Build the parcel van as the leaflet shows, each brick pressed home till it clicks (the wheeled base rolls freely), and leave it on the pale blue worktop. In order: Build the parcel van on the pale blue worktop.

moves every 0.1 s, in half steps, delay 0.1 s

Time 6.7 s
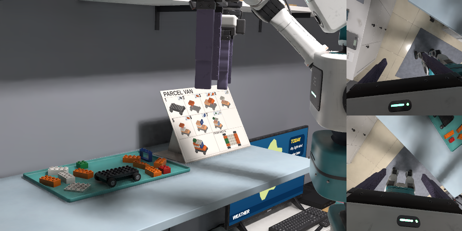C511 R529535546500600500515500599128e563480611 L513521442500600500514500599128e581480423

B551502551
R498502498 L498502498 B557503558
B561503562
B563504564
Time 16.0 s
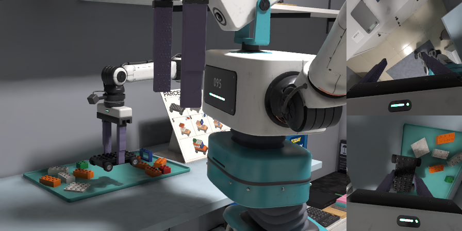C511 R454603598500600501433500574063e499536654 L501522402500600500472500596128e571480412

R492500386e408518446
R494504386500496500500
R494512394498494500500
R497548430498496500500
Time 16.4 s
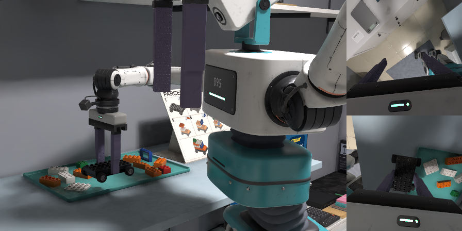C511 R452604573500600501430500572063e480540640 L501522402500600500472500596128e571480412

R499582468
R498580490498498502500
R500558500
R500530502
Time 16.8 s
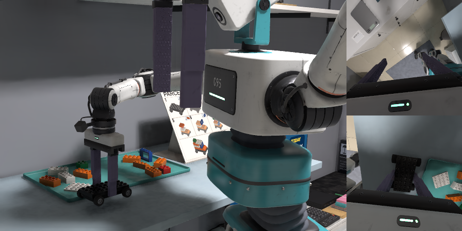C511 R452618566500600500429500570063e477547637 L501522402500600500473500596128e571480412

hold
hold
hold
hold
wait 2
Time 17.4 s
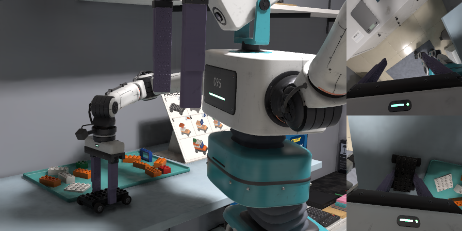C511 R452621566500600500429500570063e478547637 L501522402500600500472500596128e571480412

R500502500
R500506500
R500510500
R500512500
R500512500
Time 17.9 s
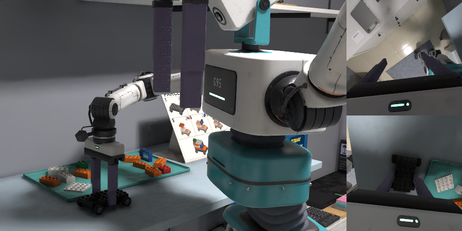C511 R452622566500600500429500570063e477547637 L501522402500600500472500596128e571480412

R500500500
hold
hold
R502500500
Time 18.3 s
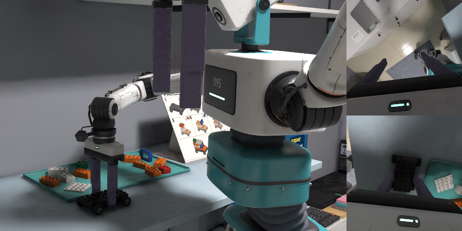C511 R452622566500600500429500570063e478547637 L501522402500600500472500596128e571480412

hold
hold
R500500500500500500512
hold
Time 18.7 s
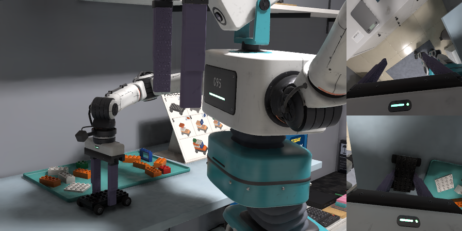C511 R452622566500600500429500570063e478547637 L501522402500600500472500596128e571480412

hold
hold
hold
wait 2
R502482500
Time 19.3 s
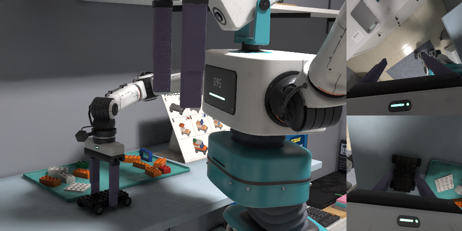C511 R452622566500600500429500570075e478547637 L501522402500600500472500596128e571480412

R502456500500500500503
R496428508
R491410522
R478428553500496498500
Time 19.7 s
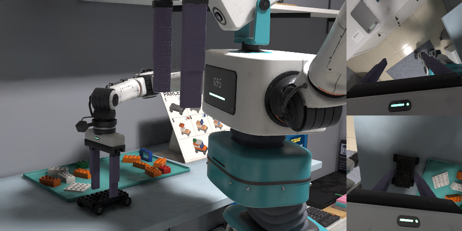C511 R451610568499600500429500570078e479543639 L501522402500600500472500596128e571480412

R465466587500492498500
R458492606500490500500
R456500610502490500500
R454500608502488500500
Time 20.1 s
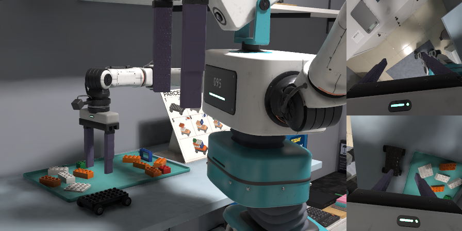C511 R444603587500600499425500566078e489539648 L501522402500600500473500596128e571480412

R454500608500488500500
R454500610502488500500
R456500610502488502500
R456506606502490502500
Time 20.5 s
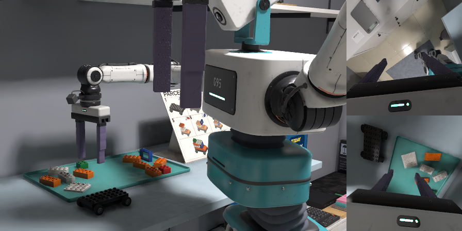C511 R433603610501600499419501559078e496537653 L501522402500600500472500596128e571480412

R458514602502492500500
R469528575502494500500
R483542539
R491534514502498502500
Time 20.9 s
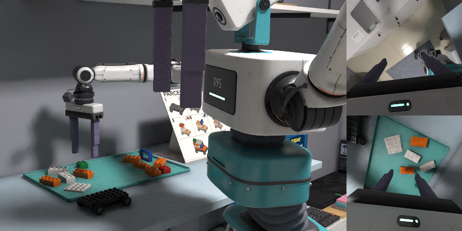C511 R426607629501600499416501554078e496538653 L501522402500600500472500596128e571480412

R498516504
hold
hold
hold
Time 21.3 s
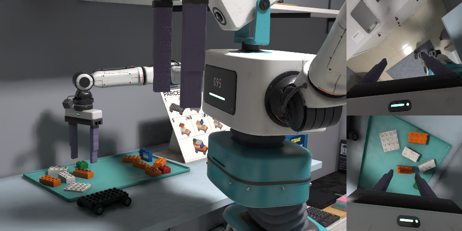C511 R425611630500600500416500554078e497538653 L501522402500600500472500596128e571480412

R498524498500492500500
R496548498500486500500e490504496
R496558498500490500500e492502496
R498550500e494506496
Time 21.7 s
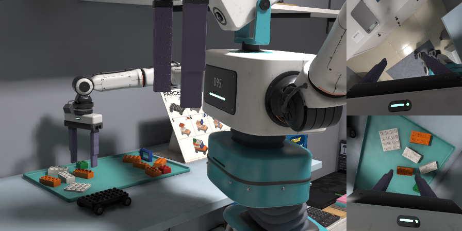C511 R425618630500600500413500548078e495539652 L501522402500600500472500596128e571480412

R500532500
hold
hold
R500498500500500500460
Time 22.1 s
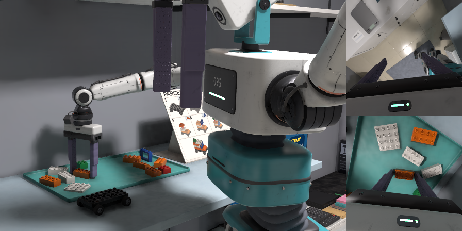C511 R425623630500600500412500548078e495540651 L501522402500600500472500596128e571479412

R500498500500500500460
R500500500500500500460
R500500500
R500500500500500500460
R500500500500500500490
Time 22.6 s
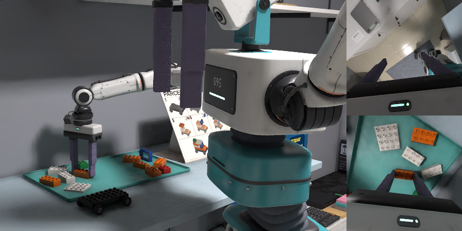C511 R424623630500600500412500548062e495540651 L501522402500600500472500596128e571479412

R500500500500500500490
R500500500500500500490
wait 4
R500476500
R500450498500498500500
R506424490500492500500
R513416476500484500500
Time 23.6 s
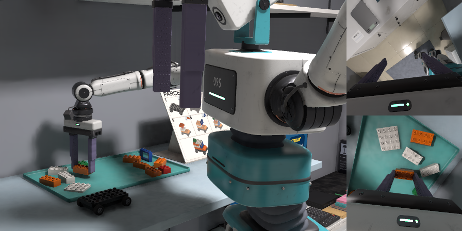C511 R425616629500600500412500547062e496538652 L501522402500600500472500596128e571479412

R530440447500466500500
R545474416500450498500
R552494404500438498500
R554500402500432498500
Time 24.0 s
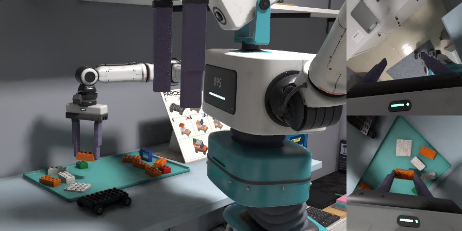C511 R432605616499600500402499519062e497536653 L501522402500600500472500596128e571479412

R554502402500428498500
R552502402498428498500
R552502402498430498500
R552502402498432498500e461506477
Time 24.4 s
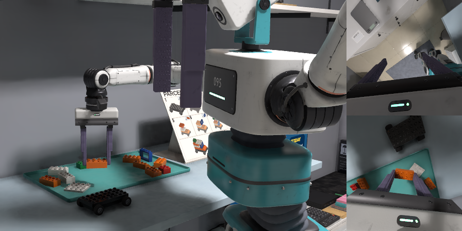C511 R444605595499600501406500466062e493538650 L501522402500600500472500596128e571479412

R550508406500442498500
R545516416500454500500
R530532449498470500500
R511540480498486498500
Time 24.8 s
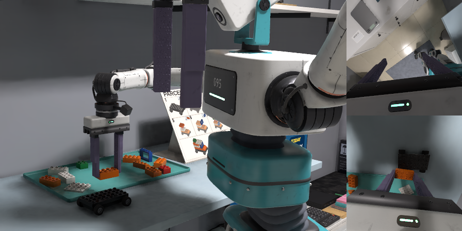C511 R454608576499600501427500431062e484541644 L501522402500600500472500596128e571480412

R502528496498496498500
R500510500
hold
hold
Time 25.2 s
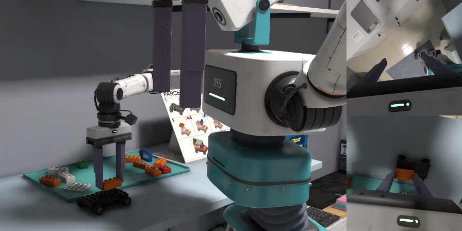C511 R455612575500600500430500429062e484542644 L501522402500600500472500596128e571480412

hold
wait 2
R498508502
R498516504
R500512502
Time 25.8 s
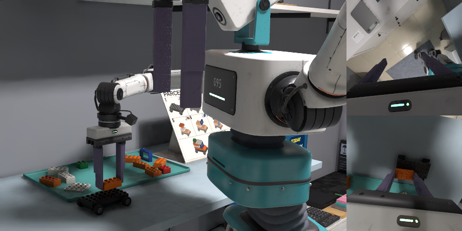C511 R455614575500600500430500429062e484543644 L501522402500600500472500596128e571480412

hold
hold
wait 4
R500502500
R500508500
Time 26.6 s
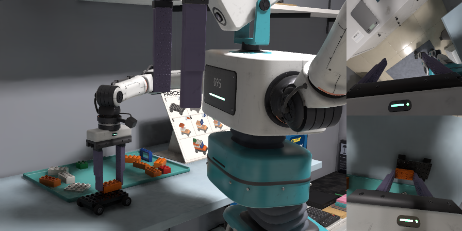C511 R455615575500600500430500429062e484543644 L501522402500600500472500596128e571480412

R502512500
R502512500
R504516502
R506520502
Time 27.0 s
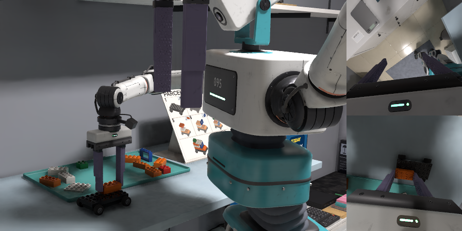C511 R455615575499600500430500429062e484543644 L501522402500600500472500596128e571480412

R508524502
R510528502
R512530500500500498500
R512534500
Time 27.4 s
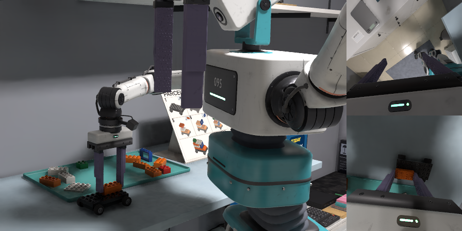C511 R455616575499600500430499429062e485543644 L501522402500600500472500596128e571480412

R498502500
hold
hold
hold
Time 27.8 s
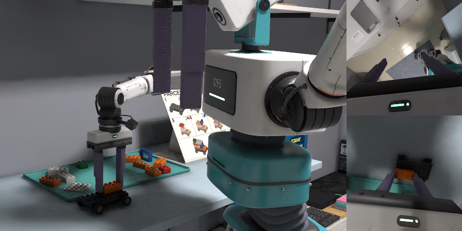C511 R454616575499600500430500429062e485543644 L501522402500600500472500596128e571480412

hold
hold
R502500498500500500512
hold
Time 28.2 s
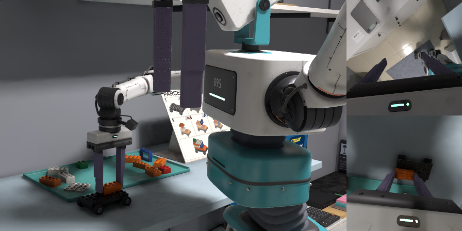C511 R455616575499600500429500429062e485543644 L501522402500600500472500596128e571480412

hold
hold
hold
hold
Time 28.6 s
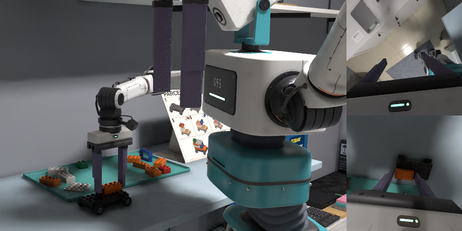C511 R455616575499600500429500429074e485543644 L501522402500600500472500596128e571480412

hold
R500480500
R500452502500500500504
R513442531500518500500
R531446567500542498500
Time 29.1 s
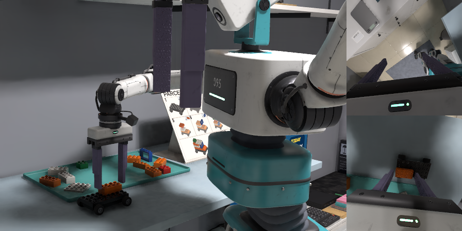C511 R455609576499600500428499430074e487541647 L501522402500600500472500596128e571480412

R543466590500562498500
R547488594500576500500
R545500592500582500500
R541500588500582498500
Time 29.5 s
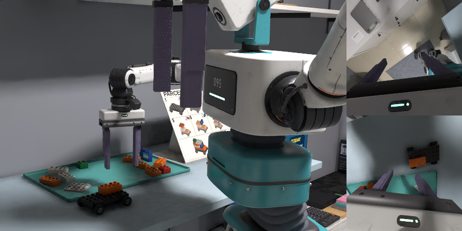C511 R464604595499600500404499473078e510533658 L501522402500600500472500596128e571480412

R541500584500582498500
R539500582500582498500e602472512
R541500584500580498500e602478504
R541500586500580500500
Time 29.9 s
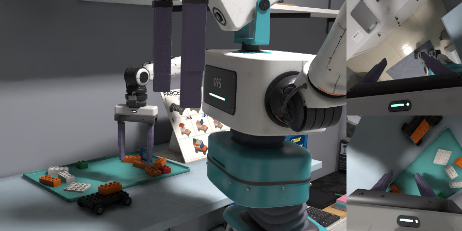C511 R473603614500600499406500535078e533526662 L501522402500600500472500596128e571480412

R545504594502578500500
R548510600502576498500
R539526580500556498500
R522544545500528500500e528500493
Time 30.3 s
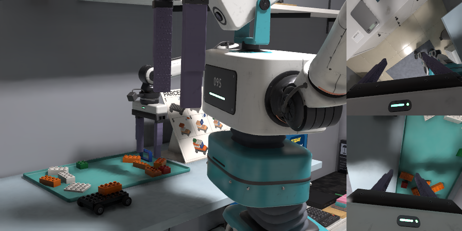C511 R482605634500600500441500581078e552520658 L501522402500600500472500596128e571480412

R507538518502510500500e504504500
R502516506
hold
hold
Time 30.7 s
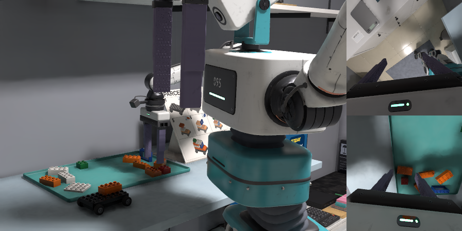C511 R484611638500600500448500585078e553521658 L501522402500600500472500596128e571480412

hold
R498522502
R496542502
R498548502
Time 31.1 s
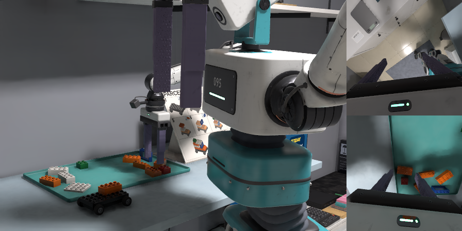C511 R484614638500600500447500585078e551521659 L501522402500600500472500596128e571480412

R498544502
R500526500
R500508500
hold
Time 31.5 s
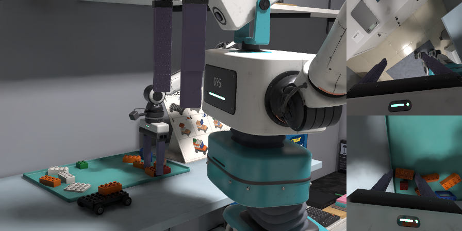C511 R484622638500600500447500585078e548521659 L501522402500600500472500596128e571480412

R500500500500502500460
R500500500500502500460
R500500500500500500460
hold
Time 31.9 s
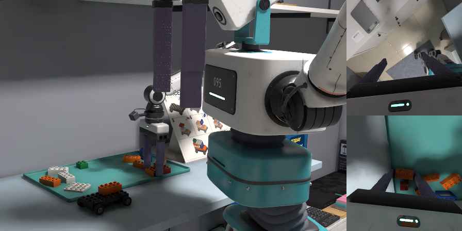C511 R484622639500600500448500585078e548521659 L501522402500600500472500596128e571480412

R500500500500500500460
R500500500500500500490
R500500500500500500490
R500500500500500500490
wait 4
R500474500e514502497
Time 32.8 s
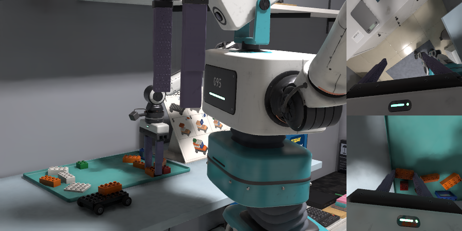C511 R484622639500600500448500585062e548521659 L501522402500600500472500596128e571480412

R500446498500498500500e522500493
R495422486500488500500e522496495
R489412468500474500500e506500498
R478438435500454498500
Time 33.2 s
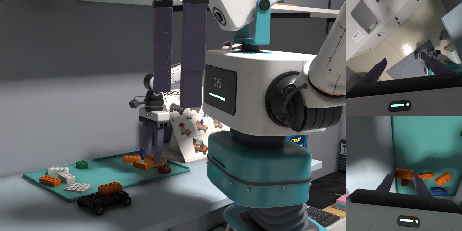C511 R482606635499600500440499580062e552521658 L501522402500600500473500596128e571479412

R467472407500436498500
R464490399500428500500
R468492405498424500500
R469494411498424500500
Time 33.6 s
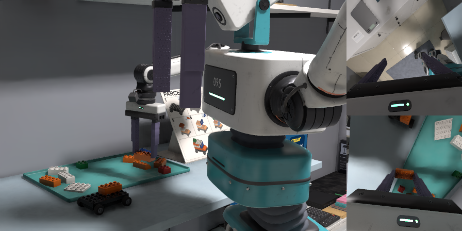C511 R476602615500600501408500539062e534525661 L501522402500600500472500596128e571480412

R469494413498424500500
R469496413500424500500
R469498411500424500500
R467498407500426500500
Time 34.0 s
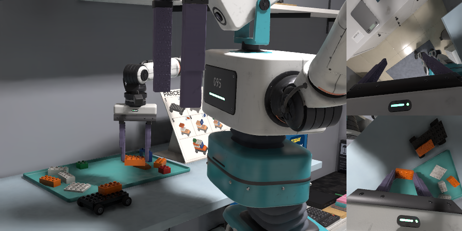C511 R469601595500600501402500482062e510532658 L501522402500600500472500596128e571480412

R468500403498426500500
R466502401498432500500e388530440
R466506403500442502500
R475520431500460502500
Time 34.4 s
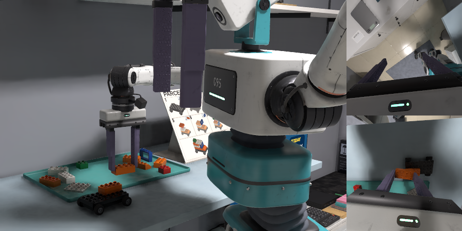C511 R462601574500600501423501436062e485540645 L501522402500600500472500596128e571480412

R489536464498480500500
R496526488
hold
R500500500
